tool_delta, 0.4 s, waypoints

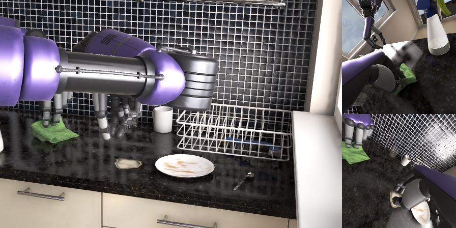R -182 502 1505, 0 100 0, 43 0 90, 24, tips 26 56 217, 41 107 219, 11 107 219, -17 70 116, -38 69 104. L -469 555 1796, 3 100 -4, -62 5 78, 0, tips 26 -65 218, 43 -89 220, 11 -91 219, -18 -75 98, -39 -73 89. Camera 614, 1 27 96, 100 -4 0

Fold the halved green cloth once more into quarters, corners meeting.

R500500500500500500501t500500500i500501500m500500500r500500500l501499500 L500513509498500500500t503475491i496513495m499510495r500500500l501500501
